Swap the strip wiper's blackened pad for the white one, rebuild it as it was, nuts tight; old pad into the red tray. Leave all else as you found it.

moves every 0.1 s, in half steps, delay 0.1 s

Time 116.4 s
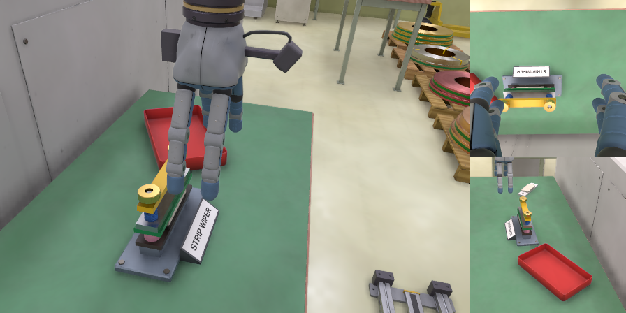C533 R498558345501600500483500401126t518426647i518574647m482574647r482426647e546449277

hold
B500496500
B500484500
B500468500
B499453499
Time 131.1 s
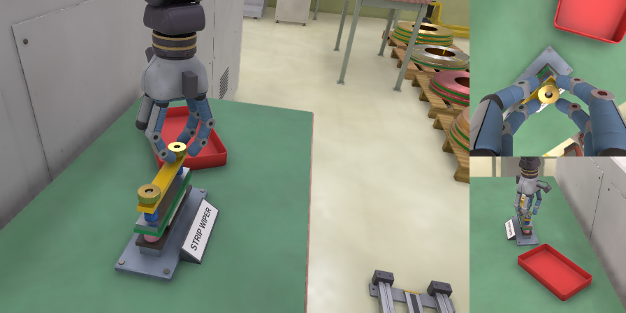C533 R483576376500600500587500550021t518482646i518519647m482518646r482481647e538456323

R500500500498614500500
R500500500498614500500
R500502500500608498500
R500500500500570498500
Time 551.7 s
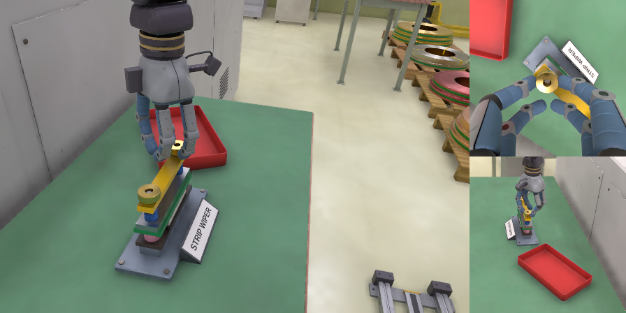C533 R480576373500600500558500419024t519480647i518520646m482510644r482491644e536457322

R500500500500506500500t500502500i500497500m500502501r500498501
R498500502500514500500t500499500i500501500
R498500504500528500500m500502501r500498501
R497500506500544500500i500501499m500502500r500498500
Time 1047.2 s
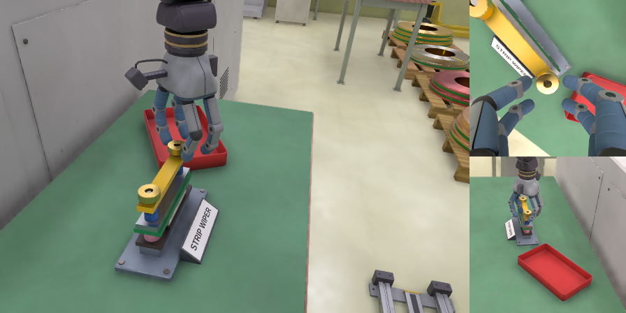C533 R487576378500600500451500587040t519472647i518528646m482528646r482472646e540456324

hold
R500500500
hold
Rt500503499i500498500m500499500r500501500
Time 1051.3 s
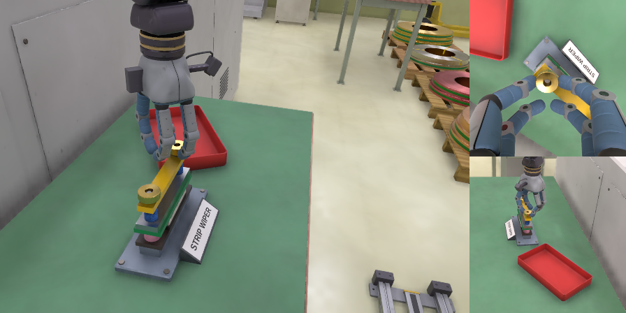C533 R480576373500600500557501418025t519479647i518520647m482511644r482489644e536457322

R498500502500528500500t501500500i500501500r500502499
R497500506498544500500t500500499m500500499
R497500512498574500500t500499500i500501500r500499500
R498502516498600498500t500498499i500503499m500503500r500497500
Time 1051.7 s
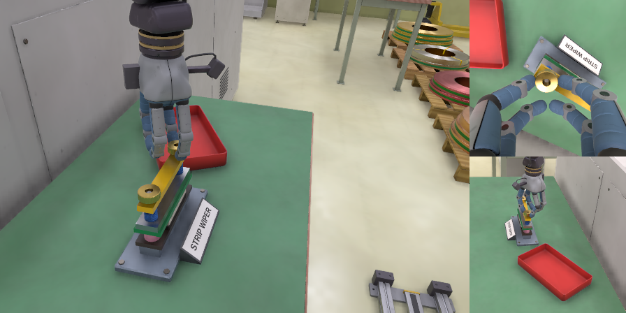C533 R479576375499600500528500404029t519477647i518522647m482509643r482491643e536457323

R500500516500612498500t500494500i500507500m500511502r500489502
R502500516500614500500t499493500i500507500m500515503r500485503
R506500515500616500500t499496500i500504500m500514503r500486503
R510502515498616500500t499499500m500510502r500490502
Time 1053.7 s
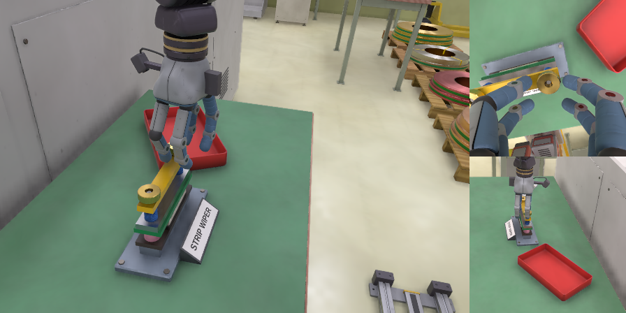C533 R487576373500600500558500581040t519472647i518528646m482528647r482472647e540455321

R487500489498616500500
R485500492498616500500
R481502496498616500500
R482500498500616500500
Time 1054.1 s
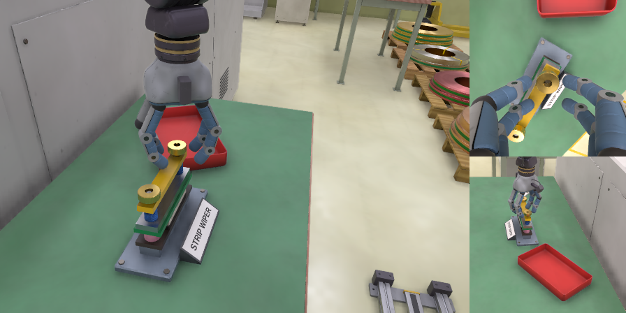C533 R484576371500600500599500514040t519472647i518528646m482528647r482472647e539455321

R482500502500616500500
R484500504498608500500
R490500503498570500500
R496500502500530500500
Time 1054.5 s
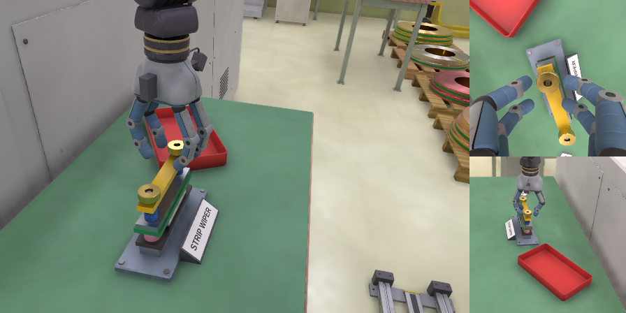C533 R481576372499600500586500449040t519472647i518528646m482528647r482472647e537456321

R500500500
hold
Rt500502500i500499500m500498500r500502500
Rt500506500i500495500m500495500r500505500
Rm500495500
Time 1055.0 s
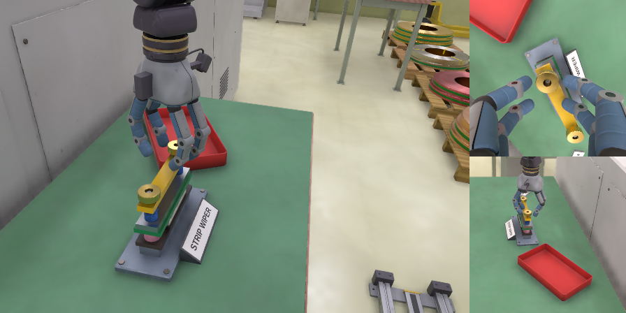C533 R481576372500600500583501444039t519473647i518527646m482527647r482473647e537456321

Rt500506500m500495500r500505500
Rt500505500i500495500m500495500r500505500
Rm500495500r500505500
Rt500500499i500496500
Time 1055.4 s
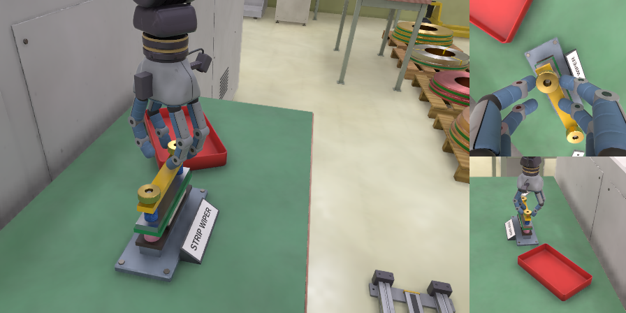C533 R481576372500600500583501445027t519479647i518522646m482521647r482479647e537456321

Rt500505498i500495498m500495498r500505498
Rt500510496i500489496m500490496r500510496
Rt500514495i500484494m500486494r500514494
R500500500500498500500
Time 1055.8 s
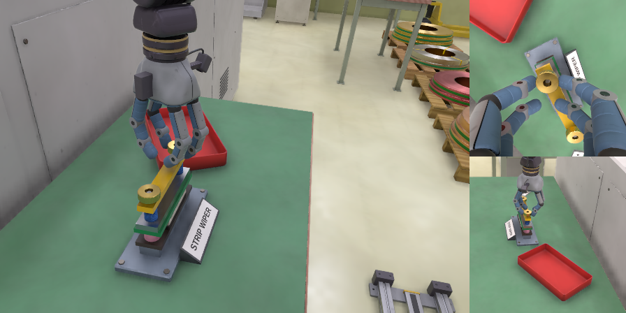C533 R481576372500600500583501445025t518480646i518521646m482513644r482487644e537456321

R502500500500490500500t500513496i500484495
R504500498500478500500
R506500497500460500500m500498500r500503500
R510500497500440500500i500485495r500502500
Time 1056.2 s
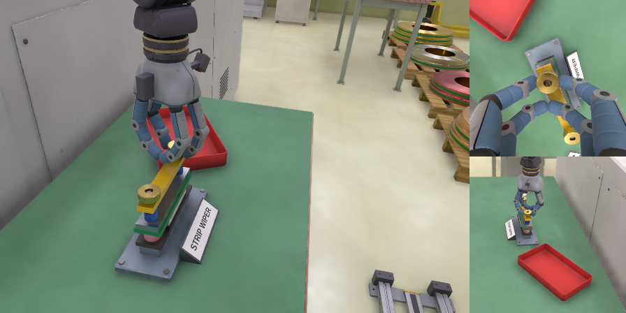C533 R481576372500600500589501454024t519480647i518520646m482507641r482493642e537456321

R514500496500414500500t500511496i500486495m500500501r500501500
R516500498502394500500t499509497i500488496m500501501r500498501
R518500502502384500500t499508497i500490497m500503501r500496501
R519500504502382500500t499507498i500492498m500504501r500495502
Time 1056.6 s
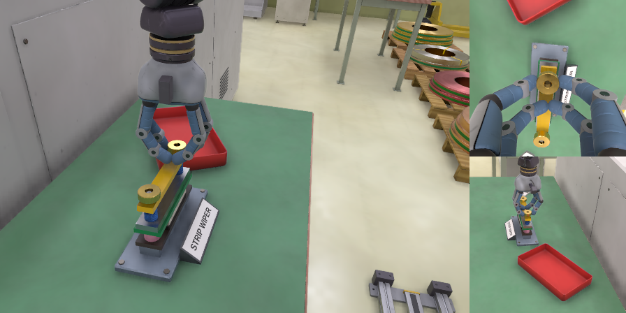C533 R484576372500600500599500514024t519481647i518521646m482508643r482492643e539455321

R515498508500380500500t499506498i500493498m500505501
R513500511500380500500t499507498i500492498m500502501
R510500515500382500500t499508498i501490497m500499500r500501500
R508500517502382500500i501488496r500502499
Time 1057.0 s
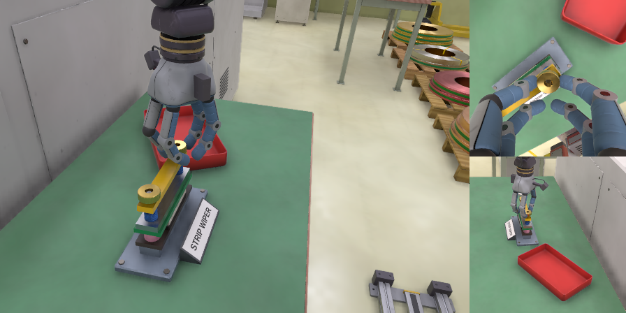C533 R487576373500600500557500582025t519480647i518522647m482512644r482488644e540455322

R504500518502380500500t500508497i501488496m500498499
R500500518502380500500t500507498i501490497m500501500r500500499
R498500516500382500500t499506498i501493498m500503501r500497501
R496498517500382500500t499504499i501495499m500505502r500495502
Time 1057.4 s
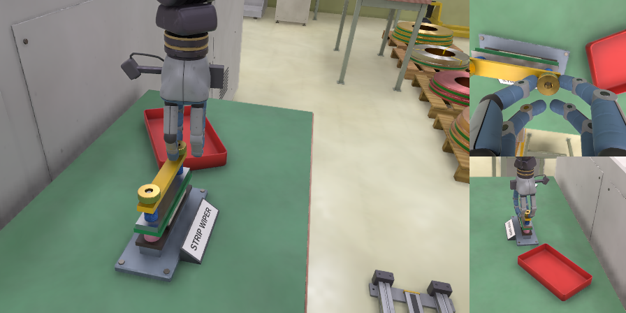C533 R487576376500600500487500599024t519481647i518521646m482510643r482490643e540455323

R492500515500382500500i501494498
R489500513502380500500t499506498i501492498m500501500r500499500
R483500510502380500500t500505498i501493498
R483498508502380502500t500506498i501492498
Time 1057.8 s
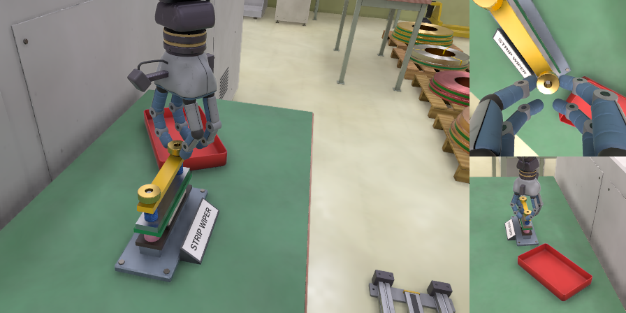C533 R486576379500600500413500549025t519480647i518522646m482514645r482486645e538457325

R482500504500382500500i501492498
R482500500500382500500t499509497i501490497m500496499r500503499
R481500496500382500500t499510496i501488496m500494498r500505498
R483500492500382502500i501488496r500505498
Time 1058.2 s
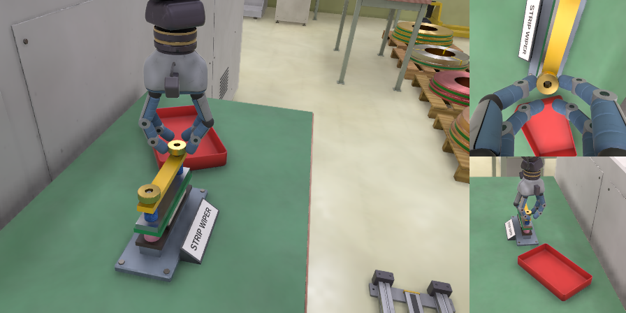C533 R482576380500600500402500479025t519480647i518521646m482513644r482487644e537458326

R485500490502382502500t499510497i501488496m500497499r500503499
R486500487502382502500t499509497i501490497m500500499r500501500
R490498483502380500500i501491497m500502501r500498501
R490500483502380500500i501491497r500499501
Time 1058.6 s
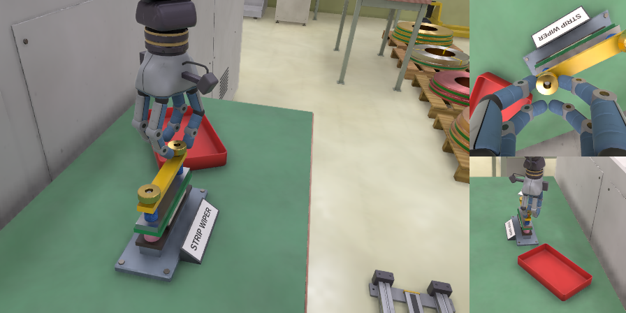C533 R480576378500600500458500409024t519480647i518520646m482508642r482491643e535458325

R498500480500382500500i501491497r500498501
R502500482500386500500i501491497
R504500483500404500500i501491497
R505500487500428500500t500508497i501491497
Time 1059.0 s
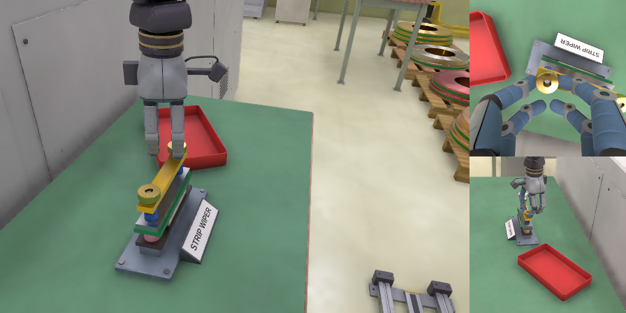C533 R479576374500600500536500407025t519480647i518521646m482510644r482490644e536457323

R501500492500460500500i501491497
Ri501491498
Rt499510497i501490497m500499499r500501499
Rt499511497i501489497m500498499r500503499
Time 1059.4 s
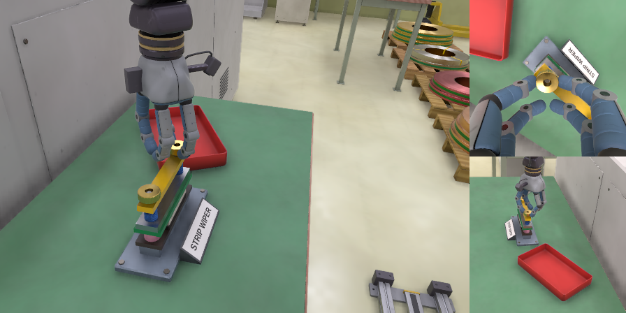C533 R480576373500600500558500419024t519480647i518520646m482509643r482490643e536457322

Rt499508497i501491497r500502499
R500500500500506500500t500503499i500497499m500500501r500500501
R500500502500514500500t500499500i500501500m500502501r500498501
R498500504500528500500r500497501
R497500506500546500500t500499500i500501500m500502500r500497500
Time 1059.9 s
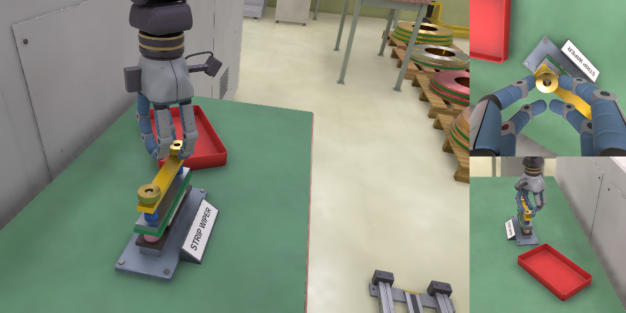C533 R479576374500600500550500413027t519478647i518521646m482510644r482490644e536457322

R497500510498574500500i500501500m500502500
R498500514498598500500t500497500i500503500m500504500r500496500
R500500516500612500500t500494499i500507500m500511501r500489501
R502500518500616500500t500493499i500507500m500514502r500487502
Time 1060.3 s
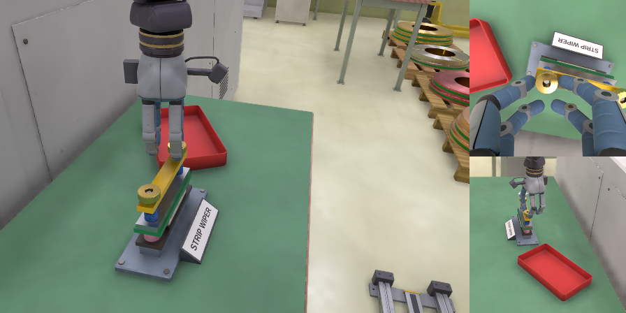C533 R479576376500600500490500401033t519475647i518524646m482514644r482485644e535458324

R506500517500616500500t500497499i500504500m500513502r500488502
R510502515498616500500r500492502
R514500513498616500500t500501500m500505501
R515500510498616500500
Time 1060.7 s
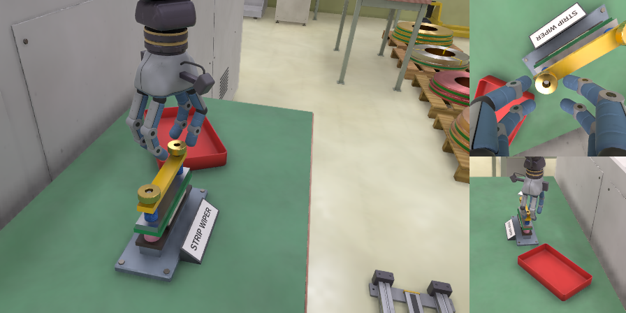C533 R481576379500600500421500439041t519472646i518528646m482526646r482473646e536458326

R515500506500616500500
R517500504500616498500
R518500500498614498500
R518500496498614500500
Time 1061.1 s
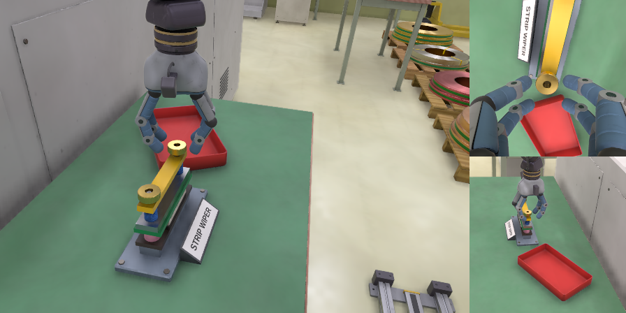C533 R484576380500600500401500515040t519472646i518528646m482528646r482473646e537458326

R515500492500616500500
R515500490500616500500
R511500489500616500500
R509500487498608500500
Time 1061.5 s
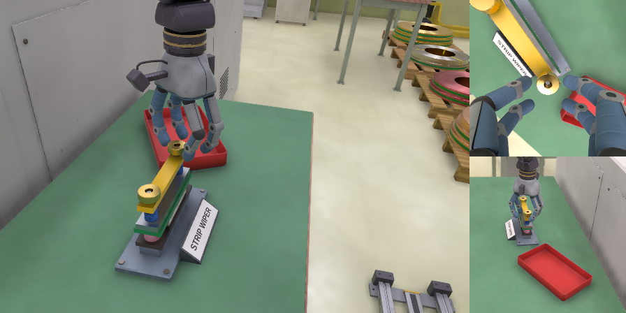C533 R487576378500600500443499582040t519472646i518528646m482528646r482473646e540456324

R505502489498570500500
R502500496500530500500
hold
hold
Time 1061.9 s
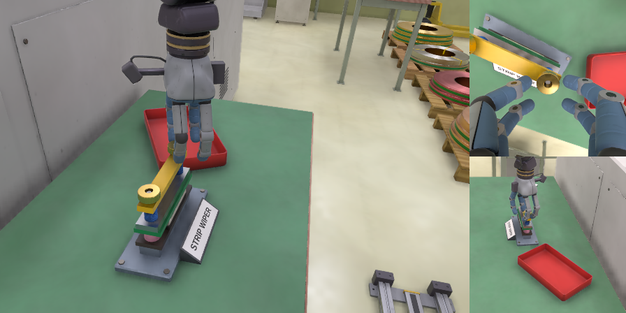C533 R487576377500600500472500596040t519472646i518528646m482528646r482473646e540455323

Rt500501500i500499500m500499500r500501500
Rt500504500i500495500m500495500r500505500
Rt500508500i500492500m500492500
Rt500504500i500494500m500496500
Rt500504500i500496500m500496500r500505500
Rt500504500i500501500m500496500
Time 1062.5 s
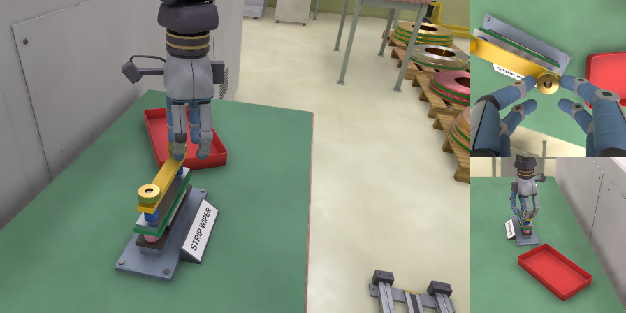C533 R487576377500600500472500596029t519478646i518523646m482522646r482477646e540455323

Rt499500500i500499500m500499500r500501500
Rt500504499i500492498m500494498r500505498
Rt500507497i500487496m500490496r500510496
Rt500504499i500493498m500495498r500505498
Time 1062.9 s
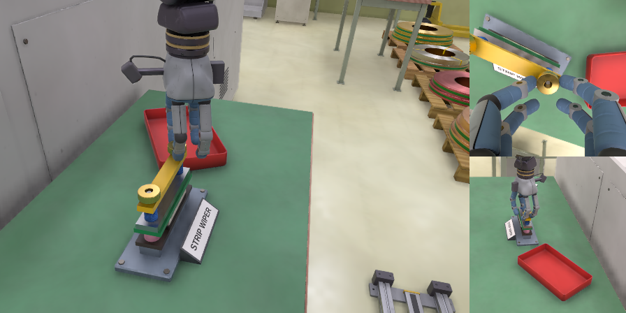C533 R487576377500600500472500596026t518479646i518522646m482518645r482481646e540456323

R502500500500498500500t500505499i500492498m500497500r500503500
R500500502500490500500
R500500502500478500500i500491498m500499500r500501500
R499500506500458500500t500505498
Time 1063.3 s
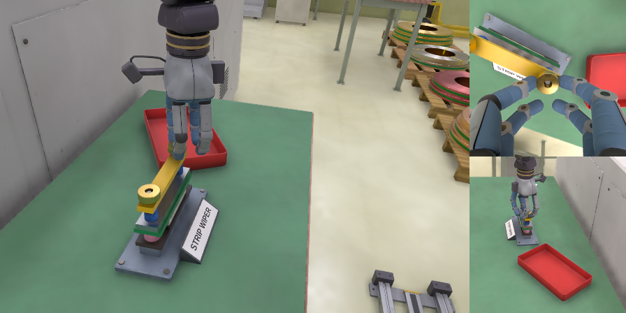C533 R487576377500600500469500595026t519480646i518521646m482513644r482486645e540456323

R497500508500440500500t500506498m500498499r500502499
R493500511500420500500t500507498i500489497m500497499r500503499
R489500509502404500500
R487500508502396500500t499504499i500492498m500501501r500499501
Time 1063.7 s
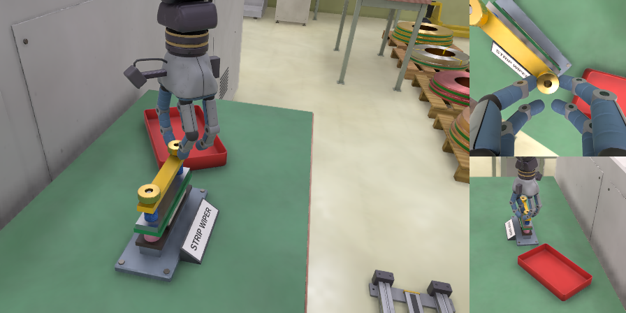C533 R487576379500600500429500570025t519480646i518521647m482511644r482488644e539457325

R485500508502394500500t499505498i500490497m500501500r500499500
R485500508500396500500t499506498i500489497m500499500r500501500
R484500502500396500500
R484498498500394500500t499508497i500489496m500498499r500502499
